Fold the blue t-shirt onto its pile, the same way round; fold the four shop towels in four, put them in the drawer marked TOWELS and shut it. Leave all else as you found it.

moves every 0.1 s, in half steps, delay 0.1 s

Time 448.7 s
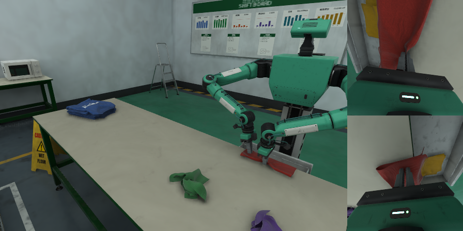C522 R619666507517597483572500570006e566579591 L631668479515598515431521431002e702576443

hold
hold
hold
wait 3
R500490503501506501500
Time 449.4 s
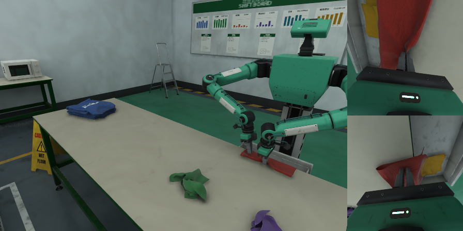C522 R619666507517597483572500570006e566579591 L631668479515598515431521431002e702576443

R498476504504512502504 L503500500
R497462503506518500500 L501496499501500499500
R497456503506524500505 L500494497
R500460503504528502500 L497494494506498494500
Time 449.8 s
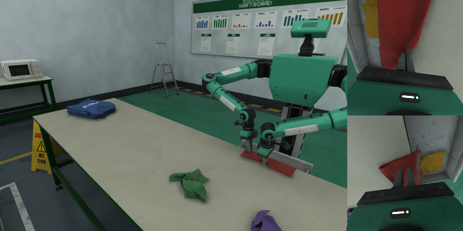C522 R618658507514598484582498558015e566576592 L630667479516597516431522431002e702576443

R503466503501532501504 L494492494509500492500
R503470503500534503500e497488503 L492490491510500490500
R506472503499534501504e499488499 L489490488510500490500
R507476504499534501500 L488490487510500490500
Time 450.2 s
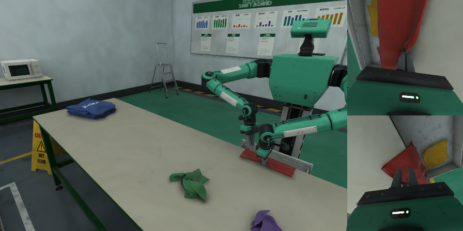C522 R619652508509598481593499536023e565573593 L628665476523595523434533433002e699577445

R506480503500534503504 L489490488510500490500
R506480500500534503500 L489488488510500490500
R506480497499534501504 L490488490509500492500
R509482495496534501500 L489488488507500493500
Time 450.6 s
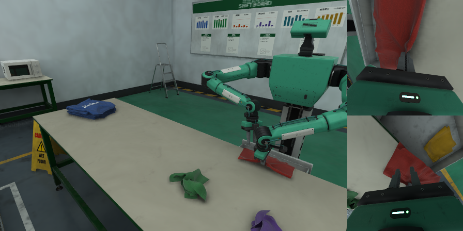C522 R619648508502598479599500511031e565573593 L625663473529591530436542435002e695579448

R510484490494534503503 L490488490507500493500
R514484486494532503500 L490488490507500493500
R517482481494532503504 L490486487506500494500
R520484478494534503500 L490484490506500494500
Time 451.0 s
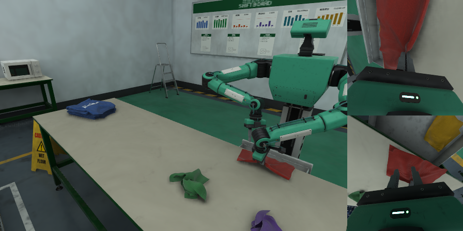C522 R622645505496597475599501489038e566574589 L623661471533588534438547437002e692580451

R523486475494534503504e515504455 L492484491506500494500
R525488474496534504500 L493486493506500494500
R525490474494534503504 L495484491506502494500
R525494474493534504500 L496482493506500494500
